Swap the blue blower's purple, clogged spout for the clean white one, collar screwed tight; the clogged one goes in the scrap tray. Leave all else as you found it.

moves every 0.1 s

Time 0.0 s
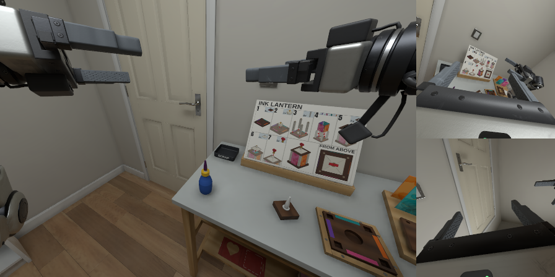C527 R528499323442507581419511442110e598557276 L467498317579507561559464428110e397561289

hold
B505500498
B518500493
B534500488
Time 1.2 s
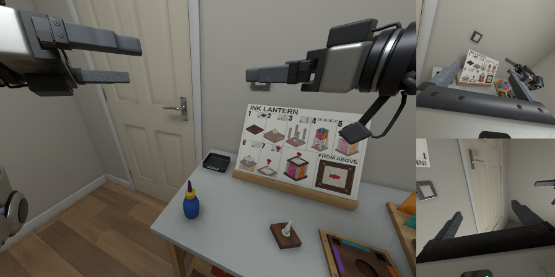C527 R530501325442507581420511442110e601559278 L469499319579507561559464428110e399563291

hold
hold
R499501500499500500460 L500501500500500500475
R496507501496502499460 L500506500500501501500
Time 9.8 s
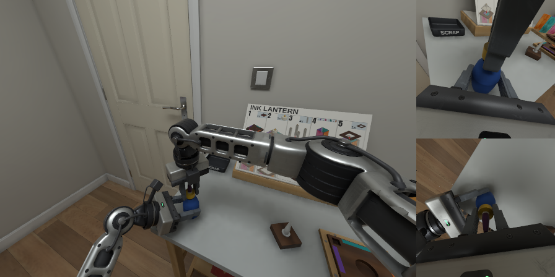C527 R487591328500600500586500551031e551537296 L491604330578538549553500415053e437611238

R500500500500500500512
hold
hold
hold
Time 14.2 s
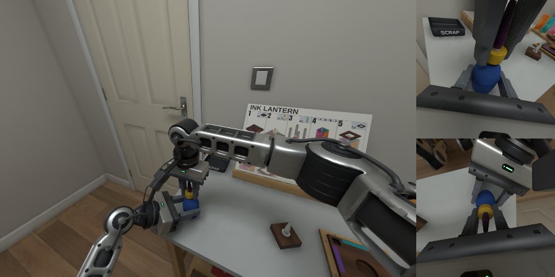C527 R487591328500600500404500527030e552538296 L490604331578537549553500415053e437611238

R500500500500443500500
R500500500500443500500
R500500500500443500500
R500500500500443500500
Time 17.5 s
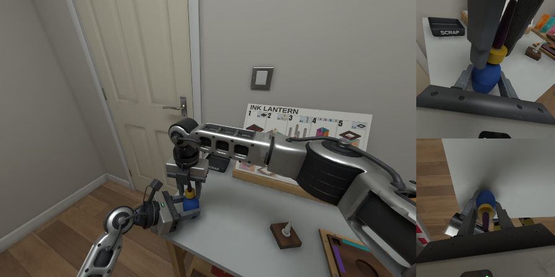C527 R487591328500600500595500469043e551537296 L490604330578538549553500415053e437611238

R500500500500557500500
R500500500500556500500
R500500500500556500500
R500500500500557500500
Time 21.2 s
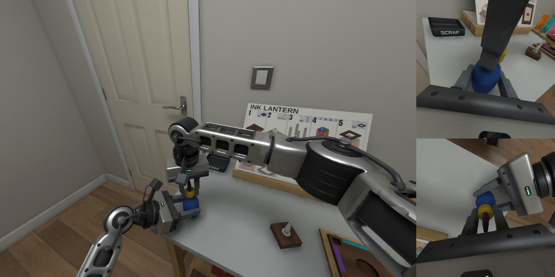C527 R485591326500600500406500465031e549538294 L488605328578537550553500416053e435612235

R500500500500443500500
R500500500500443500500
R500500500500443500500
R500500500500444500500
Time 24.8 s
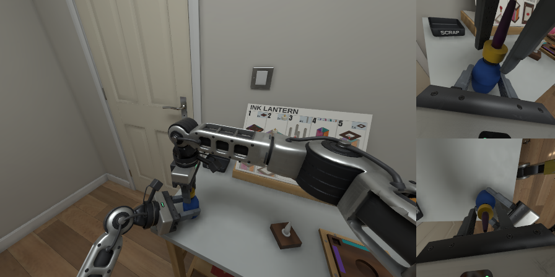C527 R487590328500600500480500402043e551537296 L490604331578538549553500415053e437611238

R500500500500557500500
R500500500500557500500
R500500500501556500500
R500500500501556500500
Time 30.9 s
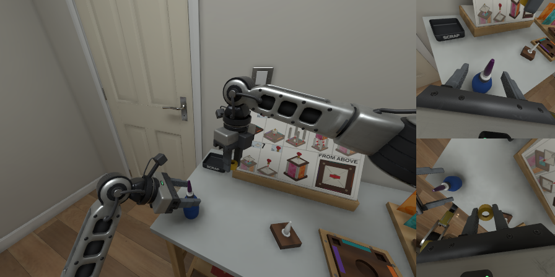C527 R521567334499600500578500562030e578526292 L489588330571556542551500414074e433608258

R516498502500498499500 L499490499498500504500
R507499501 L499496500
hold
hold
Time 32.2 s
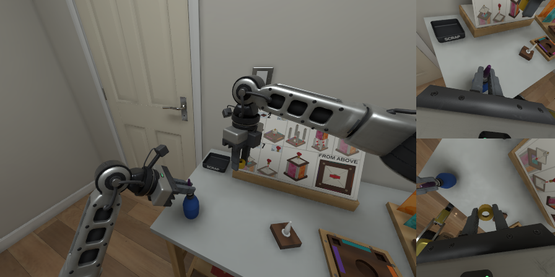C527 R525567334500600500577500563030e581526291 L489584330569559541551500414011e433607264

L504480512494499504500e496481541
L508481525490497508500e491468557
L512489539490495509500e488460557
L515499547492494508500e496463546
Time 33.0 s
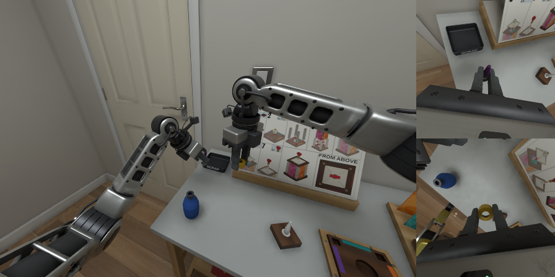C527 R525567334500600500577500563030e581526291 L500581361552578534562493421011e437583298

L518513551498493505500
L518515551498493504500
L518516549499492504500
L517518545500491504500
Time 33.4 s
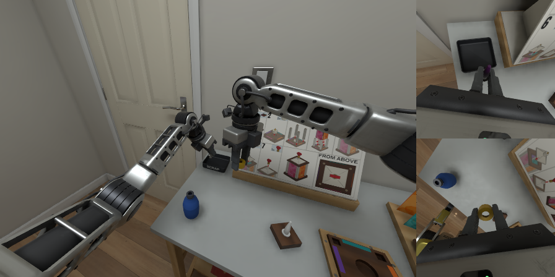C527 R525567334500600500577500563030e581526291 L507587383543583536570495429011e450570306

L513521536501490505500
L509525527501490504500
L505523516501492503500
L503518506501496502500
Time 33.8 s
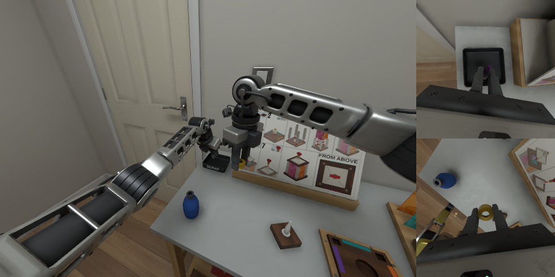C527 R525567334500600500577500563030e581526291 L510596395532585541579500439011e460561309

L502510501501498501500
L501505500
hold
hold
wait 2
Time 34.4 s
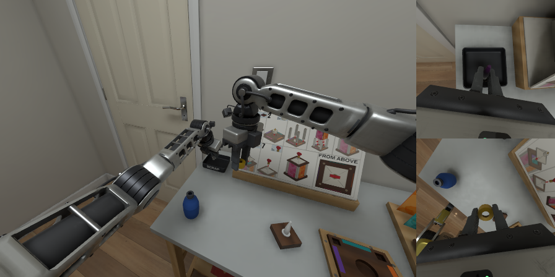C527 R525567334500600500577500563030e581526291 L511598395531585542580500440011e461562309

L500507499e494499502
L500515500
L499520501
L501520499
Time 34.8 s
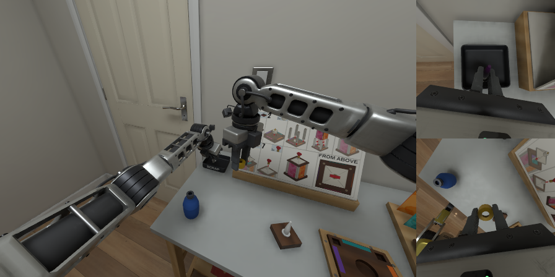C527 R525567334500600500577500563030e581526291 L511603395531585542580500440011e460562309

L500515499
L499510500
L500505500
hold
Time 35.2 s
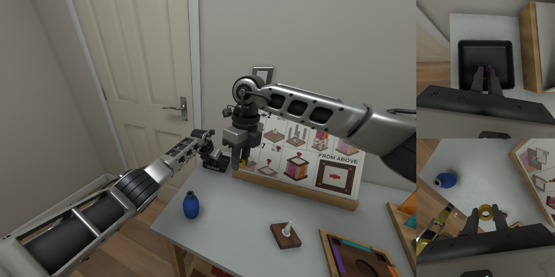C527 R525567334500600500577500563030e581526291 L511608395531585542580500440011e460564308

hold
hold
L500500501500500500533
hold
L500500500
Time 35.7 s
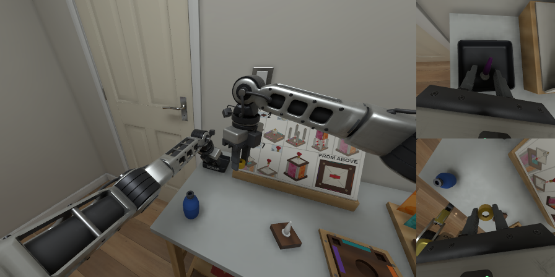C527 R525567334500600500577500563030e581526291 L511608395531585542580500440045e461564308

hold
L499496500
L499488500
L500478497501501496500
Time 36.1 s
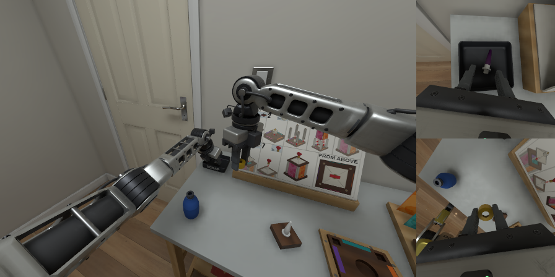C527 R525567334500600500577500563030e581526291 L511606395531585542580500440044e460563308

L502470490502504490500
L501468479503506486500
L500469467504506486500
L500473457504507487500
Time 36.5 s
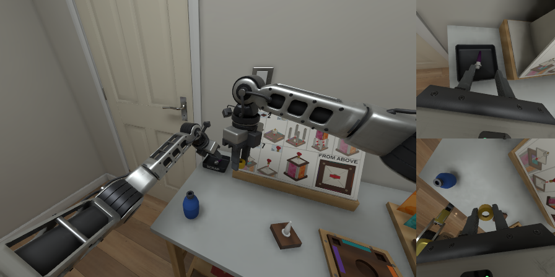C527 R525567334500600500577500564030e581526291 L511593387548576543575490435044e447573305

L502477450503508489500
L504481447503508491500e476528478
L506485445503507492500e481526477
L508488444503507493500e484523478
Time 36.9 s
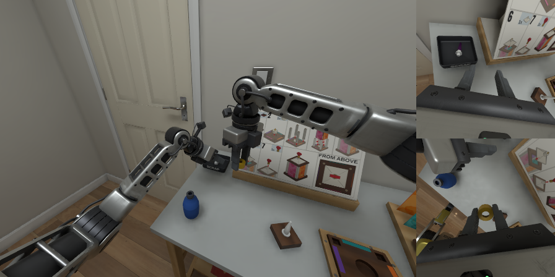C527 R525567334500600500577500563030e581526291 L512584365562566542566484426044e436584296

L510491444503508494500e487520479
L513494444503509494500
L516497445503509495500
L519500445503509496500
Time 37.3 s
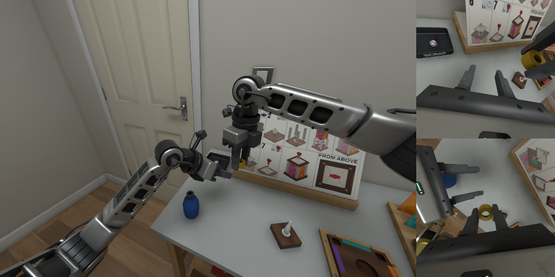C527 R525566334500600500577500563030e581526291 L516581344571560538557484419044e431592287

L522502446503510497500
L525505448504511498500
L529509451505512499500
L532513456506513500500
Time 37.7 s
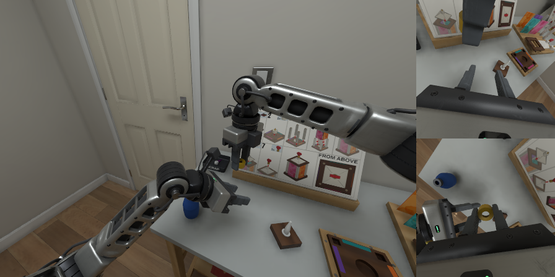C527 R525566334500600500577500563030e581526291 L528583319579555529542488410044e433598281

L535516462506514501500
L534517471507514502500
L528517484506512503500e515502500
L520514494505509503500
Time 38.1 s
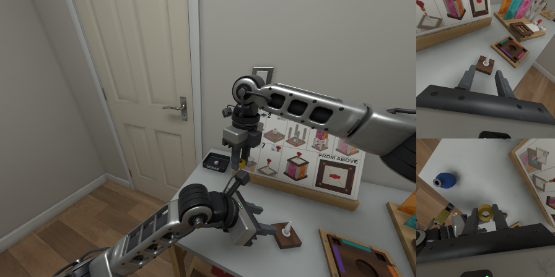C527 R525566334500600500577500563030e581526291 L540590307582554520526497403044e439600279

L513510499502505501500
L507506500
L503502500
L501500500500500500500
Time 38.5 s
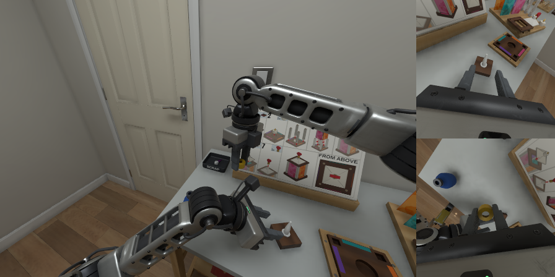C527 R525567334500600500577500564030e581526291 L545593307582555516520500402044e441600279

hold
hold
L505504502
L512509503
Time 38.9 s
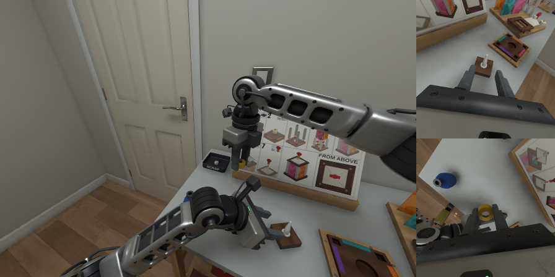C527 R525567334500600500577500563030e581526291 L547595307582555516520500402044e442600279

L521515505
L526520506
L527520506
L524518505
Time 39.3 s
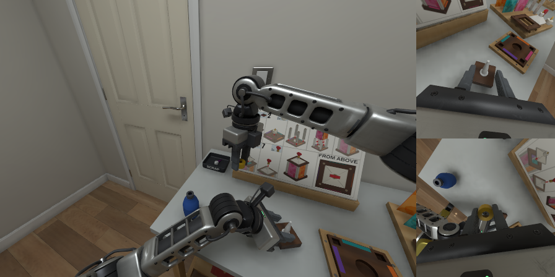C527 R525567334500600500577500563030e581526291 L558602310582555516520500402044e449601279

L517513503
L510508502
L505504501
hold
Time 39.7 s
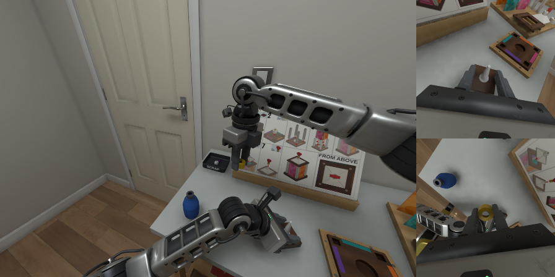C527 R525567334500600500577500563030e581526291 L562606311582555516520500402044e453601279

hold
hold
L499500500500500500460
L499500500500500500460
L500500500500500500460
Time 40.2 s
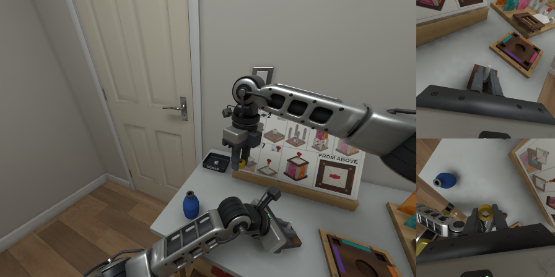C527 R525567334500600500577500563030e581526291 L561605310582555516520500402012e453601279

L500500500500500500488
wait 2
L500496500
L500488500
L495479502500498500500
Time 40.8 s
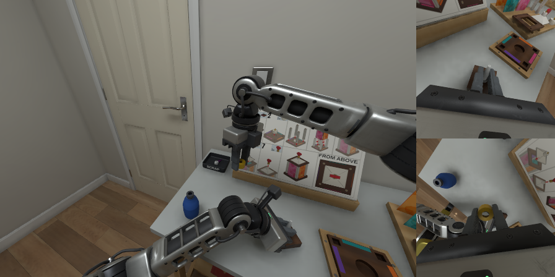C527 R525567334500600500577500563030e581526291 L561603310582555516520500402011e453600279

L484471505499493500500
L471470508499491499500
L460474510499491499500
L452479512499492499500
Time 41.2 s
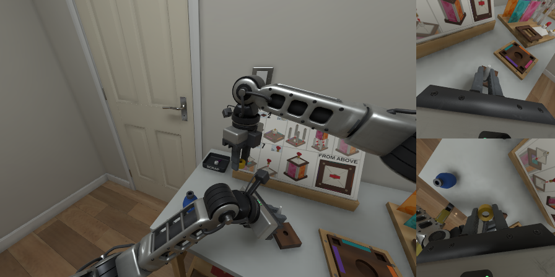C527 R525567334500600500577500563030e581526291 L550592313580554525531499405011e448600281

L450482513499493500500e468500498
L449483513499493500500
L449484513500494500500
L448485514500494500500
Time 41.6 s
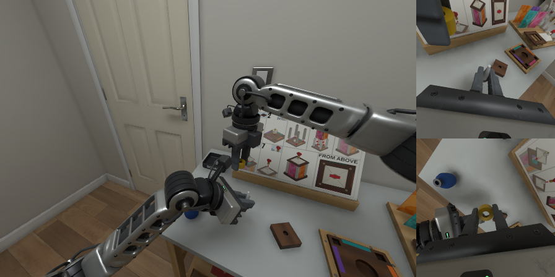C527 R525567334500600500577500563030e581526291 L528584319578554533540498408011e433599280

L448485514500494500500
L449485514500494501500
L449485515500494501500
L449488515500494501500
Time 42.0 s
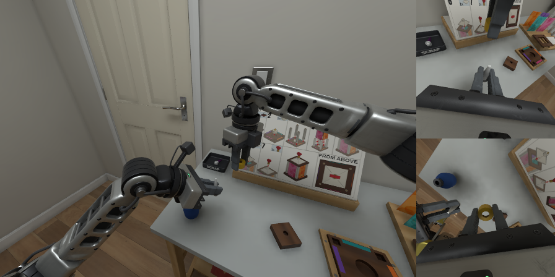C527 R525567334500600500577500563030e581526291 L507577325574555539548498412011e417594278

L451492514500493501500e468490485
L461501512501493501500
L476512508501494501500
L489516505501496501500
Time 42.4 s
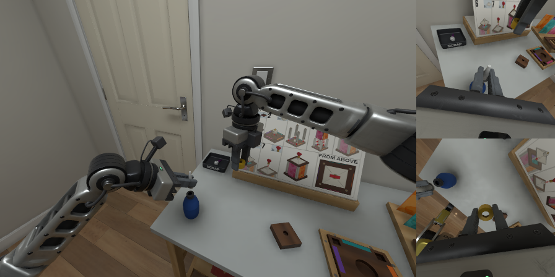C527 R525567334500600500577500563030e581526291 L490577329569555546556499417011e406591270

L496513502
L499508501
L500504500500499500500
hold
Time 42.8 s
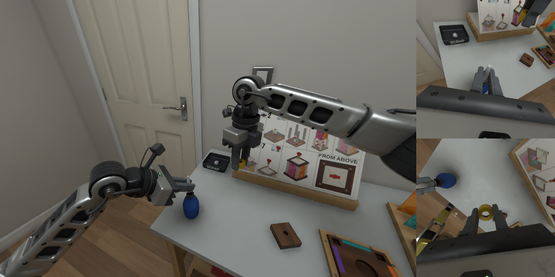C527 R525567334500600500577500563030e581526291 L489581330568555548558500418011e405593267

hold
hold
L500503500
L500507500
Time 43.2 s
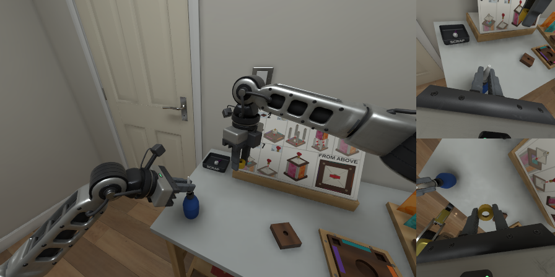C527 R525567334500600500577500563030e581526291 L489582330568555548558500419011e405593267

L500509500
L500508500
L500506501
L500505500
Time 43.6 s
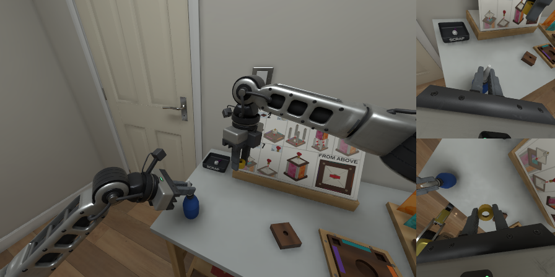C527 R525567334500600500577500563030e581526291 L489585330568555549558500419011e405594264

hold
hold
hold
L500500500500500500540
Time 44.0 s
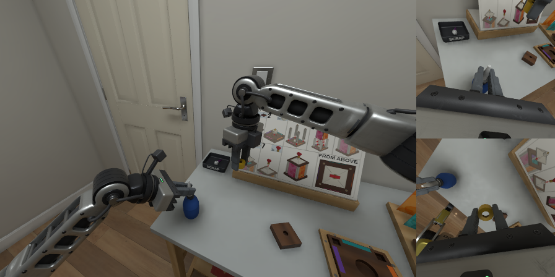C527 R525567334500600500577500563030e581526291 L489586330568555549558500419014e405594264

L500500500500500500540
L500500500500500500540
L500500500500500500522
hold
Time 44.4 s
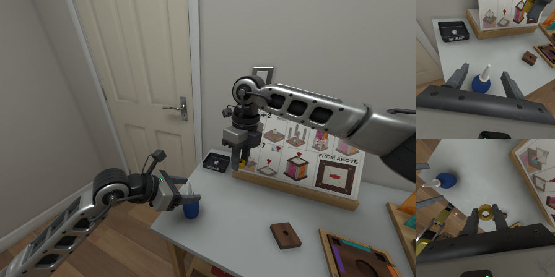C527 R525567334500600500577500563030e581526291 L489586330568555549558500419074e405594264

hold
L500503500500501499500
L501509501501502498500
R496500500500501500500 L502518501503504496500
R488501499 L503528500505507493500
